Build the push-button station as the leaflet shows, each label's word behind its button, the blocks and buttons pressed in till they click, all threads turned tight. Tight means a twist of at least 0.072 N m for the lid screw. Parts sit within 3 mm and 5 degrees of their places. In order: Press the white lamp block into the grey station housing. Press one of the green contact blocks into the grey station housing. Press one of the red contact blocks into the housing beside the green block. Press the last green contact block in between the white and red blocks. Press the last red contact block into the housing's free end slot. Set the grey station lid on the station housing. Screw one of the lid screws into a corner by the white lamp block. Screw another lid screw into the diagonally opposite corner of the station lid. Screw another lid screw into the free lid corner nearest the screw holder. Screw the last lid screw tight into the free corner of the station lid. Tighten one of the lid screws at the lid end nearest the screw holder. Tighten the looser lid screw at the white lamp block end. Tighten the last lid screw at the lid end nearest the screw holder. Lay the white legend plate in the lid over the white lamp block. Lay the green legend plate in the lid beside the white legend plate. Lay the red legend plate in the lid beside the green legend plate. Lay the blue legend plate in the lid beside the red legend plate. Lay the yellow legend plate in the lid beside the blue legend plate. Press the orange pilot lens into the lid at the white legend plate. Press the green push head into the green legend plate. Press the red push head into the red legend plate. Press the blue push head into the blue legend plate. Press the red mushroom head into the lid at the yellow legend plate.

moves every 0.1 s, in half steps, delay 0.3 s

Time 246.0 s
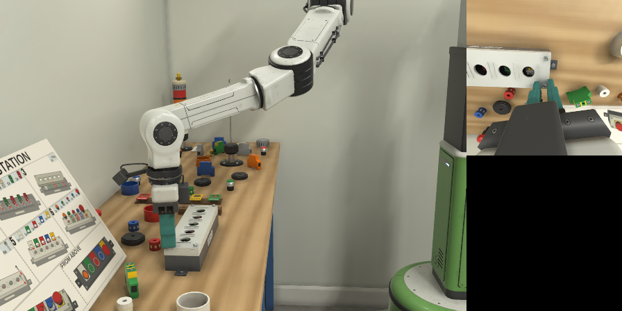C514 R464603481500600500531500405016e532522530

R500500500500390500500e494516512
R500500500500390500500
R500500502500392498500
R500500500500392498500
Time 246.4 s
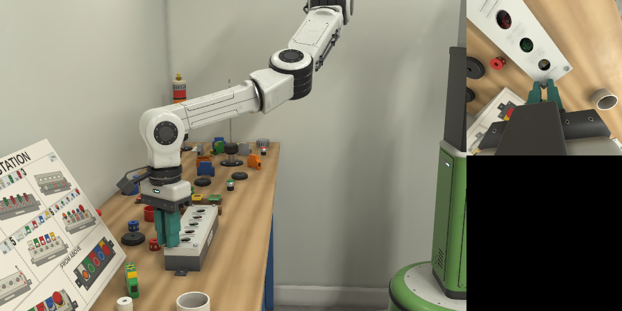C514 R464603481500600500590500457016e531524532

R500500500500392500500
R502500500500392500500
R500498502500392500500
R500498500500392500500
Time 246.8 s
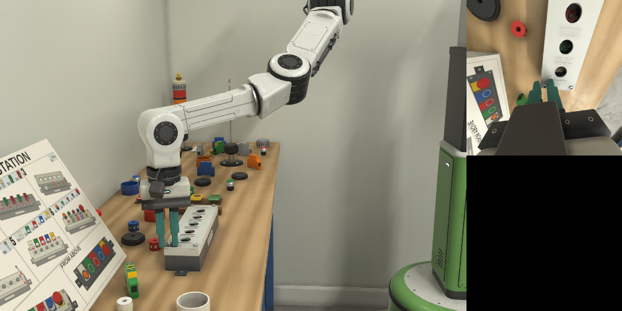C514 R464603481500600500593500537016e530526534

R500500500500392500500
R500500500500398498484
R500500500500428498500
R500500500500464500500
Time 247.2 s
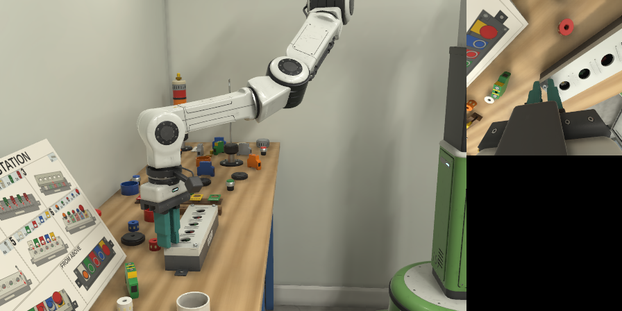C514 R464603481500600500537500593016e529529536

R500498500498486500500
R500498500
hold
hold
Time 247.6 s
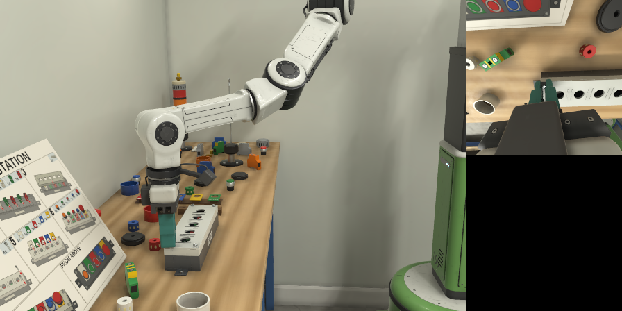C514 R464603481500600500492500600008e528529537

hold
hold
R500498500500546500500
R500498500500590500500
